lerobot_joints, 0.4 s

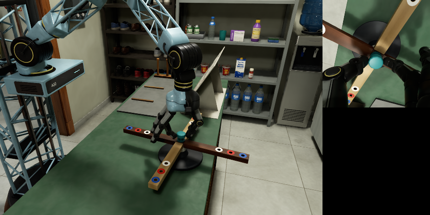R joints -5 52 -37 83 34 57 125, 797 -232 107, -1 1 -100, -97 -26 1, 31, tips 0 -29 176, 30 100 175, 0 25 178, -30 99 175. Torso joints 484. Base. Camera 883 -958 574, -19 87 -45, 98 21 0
{"j1.pos": -4.7, "j2.pos": 51.6, "j3.pos": -36.5, "j4.pos": 82.8, "j5.pos": 34.0, "j6.pos": 57.4, "j7.pos": 124.6, "grip.pos": 20, "thumb_x.pos": 0.0, "thumb_y.pos": -28.8, "thumb_z.pos": 175.9, "index_x.pos": 30.3, "index_y.pos": 99.9, "index_z.pos": 174.7, "middle_x.pos": 0.0, "middle_y.pos": 25.2, "middle_z.pos": 178.1, "ring_x.pos": -30.3, "ring_y.pos": 99.4, "ring_z.pos": 174.8, "t1.pos": 483.7, "forward.pos": 0.0, "left.pos": 0.0, "turn_left.pos": 0.0}

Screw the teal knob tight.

{"j1.pos": -0.5, "j2.pos": 49.4, "j3.pos": -29.0, "j4.pos": 83.1, "j5.pos": 27.1, "j6.pos": 54.8, "j7.pos": 95.2, "grip.pos": 25, "thumb_x.pos": 0.0, "thumb_y.pos": -33.0, "thumb_z.pos": 175.9, "index_x.pos": 30.3, "index_y.pos": 99.8, "index_z.pos": 174.7, "middle_x.pos": 0.0, "middle_y.pos": 28.4, "middle_z.pos": 178.1, "ring_x.pos": -30.3, "ring_y.pos": 99.2, "ring_z.pos": 175.0, "t1.pos": 483.7, "forward.pos": 0.0, "left.pos": 0.0, "turn_left.pos": 0.0}
